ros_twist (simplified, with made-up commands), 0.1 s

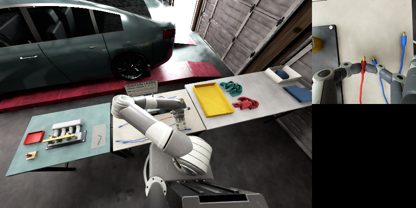R 437 -82 778, 8 -27 -96, -100 -7 -7, 6, tips 0 -17 156, 30 122 159, 0 12 160, -30 126 155. Base. Camera 9 155 1687, 54 -2 -84, -3 -100 0

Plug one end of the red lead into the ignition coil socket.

twist: {linear: {x: -0.033, y: -0.207, z: 0.049}, angular: {x: 0.31, y: -0.38, z: -0.65}}
gripper: {position: 0.000}
thumb: {thumb_x: 0.000, thumb_y: 0.000, thumb_z: 0.000}
index: {index_x: 0.000, index_y: 0.000, index_z: 0.000}
middle: {middle_x: 0.000, middle_y: 0.000, middle_z: 0.000}
ring: {ring_x: 0.000, ring_y: 0.000, ring_z: 0.000}
cmd_vel: {linear: {x: 0.000, y: 0.000}, angular: {z: 0.00}}
